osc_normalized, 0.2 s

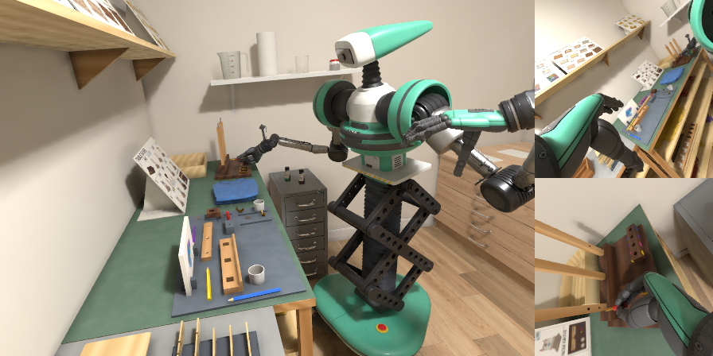R 327 -679 858, 94 -26 -24, -35 -74 -57, 0, tips 15 39 123, 24 52 125, 6 58 127, -10 42 56, -21 39 53. L 290 432 1110, 28 -40 -87, -49 72 -49, 96, tips 15 12 123, 21 -106 124, 4 -106 125, -13 -107 122, -28 -104 102. Base. Camera 865 849 1315, -39 -86 -34, -90 44 -8

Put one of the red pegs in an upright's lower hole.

[0.062, -0.045, -0.003, 0.033, -0.050, -0.052, 1.00, 0.000, 0.000, 0.000, 0.000, 0.000, 0.000, 0.000, 0.000, 0.000, 0.000, 0.000, 0.000, 0.000, 0.000, 0.000, 0.000, 0.000, 0.000, 0.000, 0.000, 0.000, -1.00, 0.000, 0.000, 0.000, 0.000, 0.000, 0.000, 0.000, 0.000, 0.000, 0.000, 0.000, 0.000, 0.000, 0.000, 0.000, 0.000, 0.000, 0.000]
